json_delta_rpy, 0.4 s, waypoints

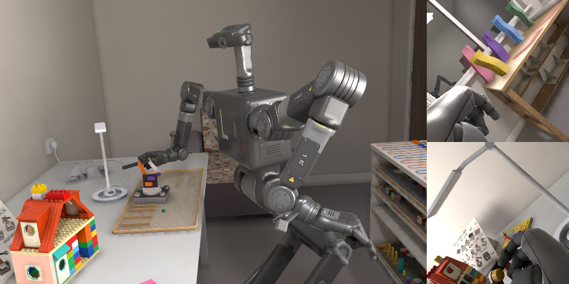R 289 -449 182, 47 88 2, 88 -47 2, 13, tips 18 27 107, 18 66 107, 7 43 74, -10 40 65, -21 40 59. L 46 622 170, -37 25 -89, 52 -74 -42, 35, tips 15 -12 124, 15 -81 125, 7 -44 74, -10 -41 66, -22 -39 60. Base. Camera 665 1323 696, -35 -90 -24, -92 38 -7

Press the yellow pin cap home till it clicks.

{"right": {"position": {"x": -12.2, "y": -16.6, "z": 0.0}, "rotation": {"roll": 0.2, "pitch": -0.4, "yaw": -0.5}, "thumb": {"thumb_x": 1.0, "thumb_y": 0.5, "thumb_z": 0.2}, "index": {"index_x": 0.4, "index_y": -0.3, "index_z": 0.3}, "middle": {"middle_x": 0.0, "middle_y": -0.1, "middle_z": -0.8}, "ring": {"ring_x": 0.0, "ring_y": 0.0, "ring_z": 0.1}, "little": {"little_x": 0.4, "little_y": 0.1, "little_z": 0.4}}, "left": {"position": {"x": -0.1, "y": 0.1, "z": -0.2}, "thumb": {"thumb_x": -0.1, "thumb_y": -0.1, "thumb_z": 0.0}, "index": {"index_x": 0.0, "index_y": 0.1, "index_z": 0.0}, "middle": {"middle_x": -0.7, "middle_y": 0.0, "middle_z": -0.7}, "ring": {"ring_x": 0.0, "ring_y": 0.0, "ring_z": -0.5}, "little": {"little_x": 0.2, "little_y": 0.1, "little_z": 0.0}}, "base": {"forward": 0.0, "left": 0.5, "turn_left": 0.0}}
